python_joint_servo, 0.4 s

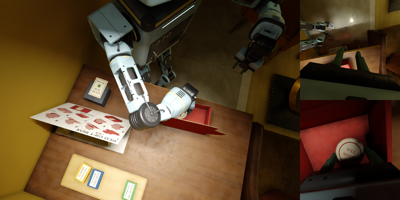R joints 92 22 -122 108 63 -71 148, 370 -130 31, 14 -18 -97, -79 -61 0, 85. L joints 81 42 -68 113 -100 104 -15, 414 188 239, 1 0 -100, 99 13 1, 36. Torso joints 510. Base. Camera 441 -428 1074, -22 19 -96, 64 77 0
right.servo_j([1.605, 0.391, -2.121, 1.881, 1.099, -1.245, 2.582])
right.gripper.move(0.085)
left.servo_j([1.418, 0.726, -1.194, 1.966, -1.740, 1.808, -0.266])
left.gripper.move(0.036)
torso.move(0.510)
base.move(0.000, 0.000, 0.000)

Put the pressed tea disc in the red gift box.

right.servo_j([1.572, 0.393, -2.111, 1.861, 1.072, -1.246, 2.575])
right.gripper.move(0.095)
